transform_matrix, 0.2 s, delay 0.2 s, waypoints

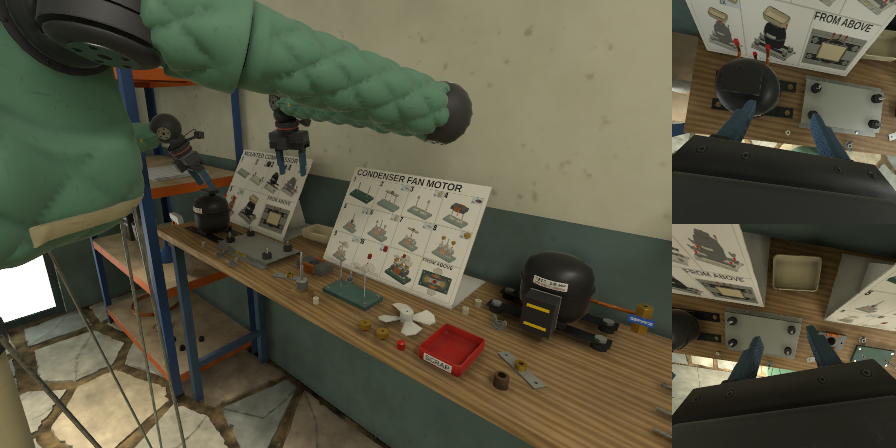R 702 -45 255, 15 2 -99, 13 -99 0, 61. L 628 259 199, 47 -14 -87, -30 -95 0, 76. Base. Camera -228 -720 459, 83 47 -31, 49 -87 0
right matrix: 0.980 0.131 0.151 0.702 0.129 -0.991 0.021 -0.045 0.152 -0.001 -0.988 0.255; gripper: 0.061
left matrix: 0.830 -0.300 0.470 0.628 -0.263 -0.954 -0.144 0.259 0.491 -0.004 -0.871 0.199; gripper: 0.076
base: 0.000 0.000 0.000

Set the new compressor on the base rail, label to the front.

right matrix: 1.000 0.015 -0.015 0.710 0.015 -1.000 -0.001 0.053 -0.015 0.001 -1.000 0.244; gripper: 0.069
left matrix: 0.845 -0.258 0.468 0.641 -0.224 -0.966 -0.129 0.325 0.485 0.004 -0.874 0.210
